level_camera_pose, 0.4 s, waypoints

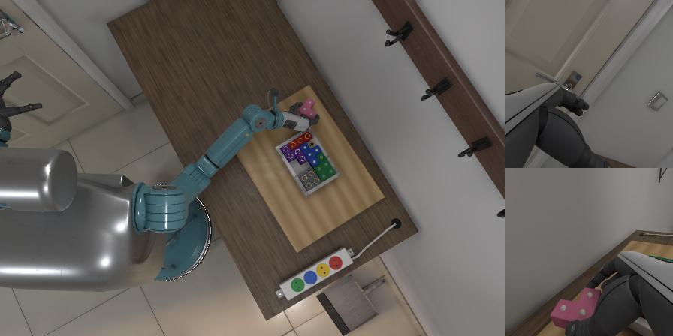R 183 1289 409, 48 65 59, 78 0 -62, 34, tips 15 12 124, 15 79 126, 7 45 63. L -676 1116 419, 78 13 61, 61 7 -79, 96, tips 15 12 123, 21 -106 124, 4 -106 125. Camera 1371, -1 99 16, 100 1 0
R546822352548565559578500438034t500500500i500500500m500500500 L331779355578513561561507421096t500500500i500500500m500500500

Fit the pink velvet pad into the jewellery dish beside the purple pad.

R544816334514565575598500482019t501515498i501487499
